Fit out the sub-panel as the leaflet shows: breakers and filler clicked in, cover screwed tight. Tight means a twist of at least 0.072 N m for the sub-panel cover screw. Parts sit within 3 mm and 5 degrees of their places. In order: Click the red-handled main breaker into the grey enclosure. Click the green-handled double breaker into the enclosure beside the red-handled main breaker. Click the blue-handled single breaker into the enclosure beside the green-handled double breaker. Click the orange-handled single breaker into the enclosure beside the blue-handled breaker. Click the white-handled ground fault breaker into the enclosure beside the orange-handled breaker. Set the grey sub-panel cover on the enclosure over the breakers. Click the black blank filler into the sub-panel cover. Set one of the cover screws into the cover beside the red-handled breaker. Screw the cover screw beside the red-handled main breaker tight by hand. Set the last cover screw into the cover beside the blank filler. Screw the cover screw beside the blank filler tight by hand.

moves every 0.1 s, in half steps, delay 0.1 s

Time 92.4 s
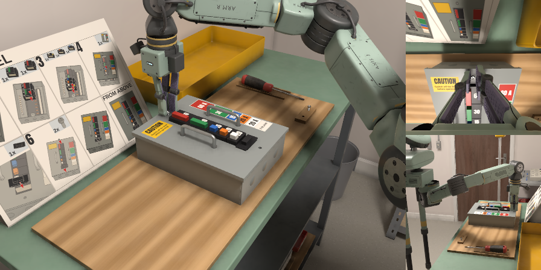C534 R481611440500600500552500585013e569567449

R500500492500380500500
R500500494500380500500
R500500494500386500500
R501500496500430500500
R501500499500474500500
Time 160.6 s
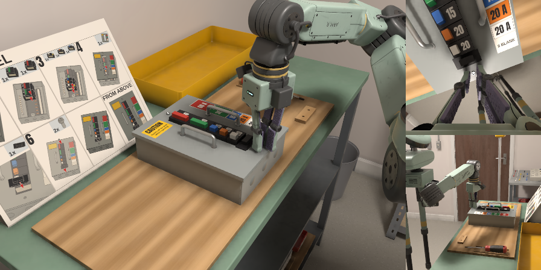C534 R533611405500600500578500563013e605573454

R503500503500434500500e510492496
R501500501500476500500
hold
R500500500500500500500
hold
hold
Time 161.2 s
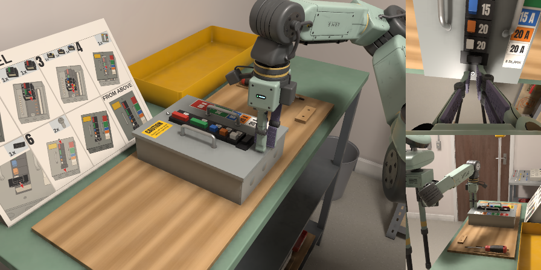C534 R533611406500600500548500588013e606573454

hold
R500500500500500500496
hold
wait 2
R500500500500524500500
R500500497500568500500
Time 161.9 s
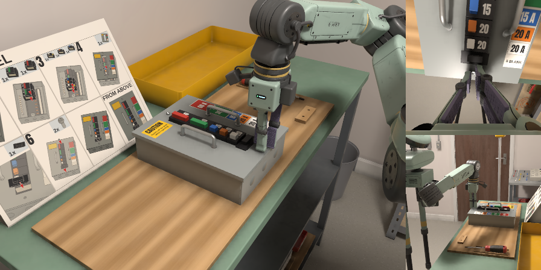C534 R533611405500600500547500588008e606573454

R499500496500600500500e524446473
R496500496501610499500e511462483
R496500496501614499500e499482493
R496500499500616500500e497494497
R497500500500564500505e493512507
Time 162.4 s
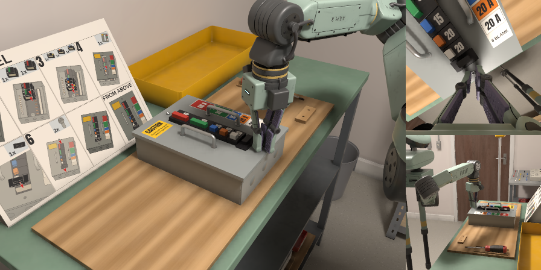C534 R532611405500600500597500526008e609564450

R503500500500476500500
R506500500500414500500
R504502501500390500500e478550523
R504500501500390500500e496516507
R504500504500390500500e506502500
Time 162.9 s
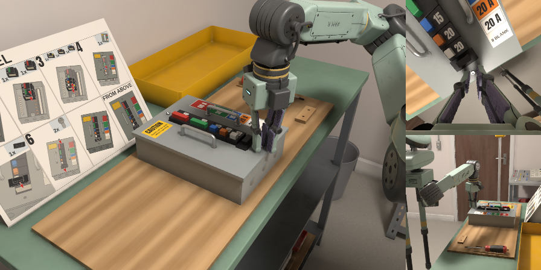C534 R533611405500600500589500546013e605573454

R504500504500412500495e508496497
R500502503500456500500
R500500500
hold
R500500500500524500500
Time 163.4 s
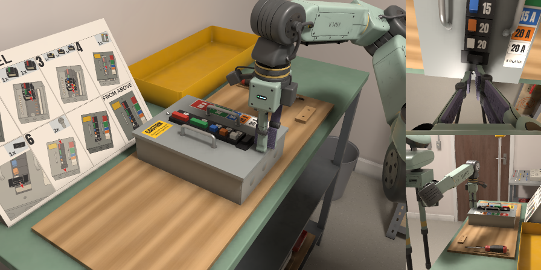C534 R533611405500600500548500588009e606573454

R497500497500568500500
R497500497500600500500e522444472
R496500496500612500500e515458479
R496500499500612500500e500484492
R494500500500612500500e492500500
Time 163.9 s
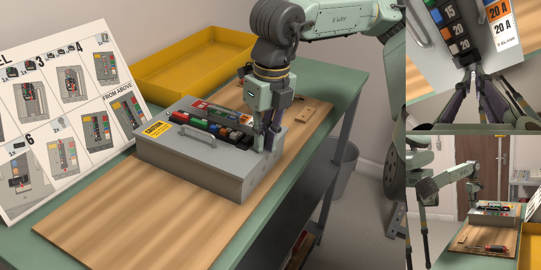C534 R532611405500600500590500544008e610564450

R497500500500564500504
R501498501500476500500e482536519
R504500501500412500500
R504502501500390500500e475550523
R506502503500388500500e490526510
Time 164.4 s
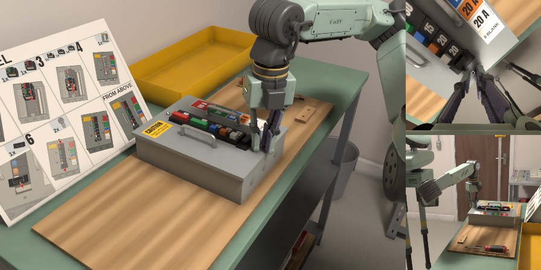C534 R532611405500600500597500526013e606571453

R506498503500388500500e506502500
R503500503500414500496e511488494
R501500501501456499500
hold
hold
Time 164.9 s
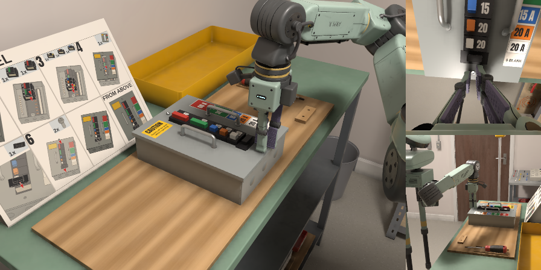C534 R533611405500600500548500588009e606572454

R500500500500524500500
R499500499500568500500
R497500497500600500500e525446471
R494500497500610500500e508472486
R496500499500614500500e499490496
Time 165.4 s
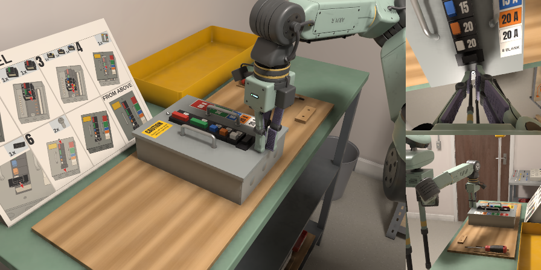C534 R533611405500600500579500562008e609565451

R494500500500612500500e497494497
R497500500500562500504e494504503
R501500501500476500500
R506500503500412500500
R506500503500392500500e480548523
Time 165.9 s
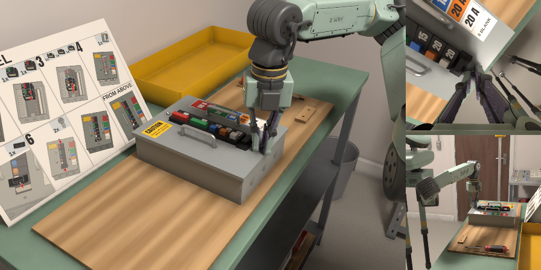C534 R532611404500600500600500508008e607567452

R506500503500388500500e492526511
R506500503501388501500e506504500
R503500503500414500500e514488494
R501500501500458500496
R500500500500488500500
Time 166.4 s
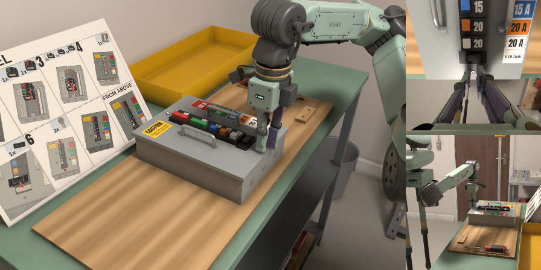C534 R533611405500600500552500585013e606572454

hold
hold
hold
R500500500500524500500
R497500497500568500500
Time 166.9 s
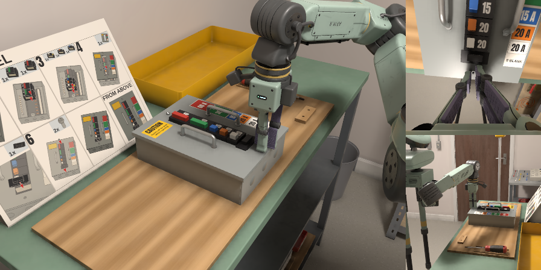C534 R533611405500600500549500587008e606572454

R497500497500600500500e522446472
R494500497500612500500e508472486
R494500500500612500500e497488494
R494500500500610500500e493500501
R497500500500564500505e486520511
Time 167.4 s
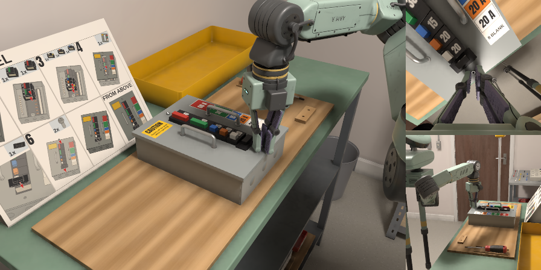C534 R532611404500600500599500515008e609564450

R501500501500476500500
R504500501500412500500
R507500501500390500500e482542519
R506500503500390500500e500510503
R504500504500388500500e507498499
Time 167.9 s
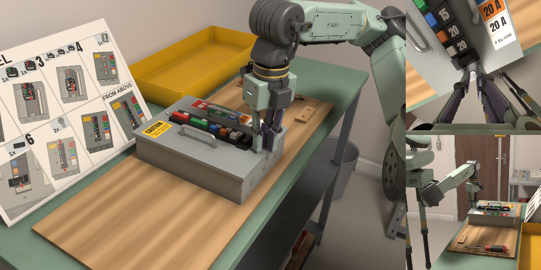C534 R533611405500600500584500554013e604573455

R503500503500412500500e503502500
R501500501500458500500
hold
R500500500
R500500500500500500500
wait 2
R500500500500500500495
hold
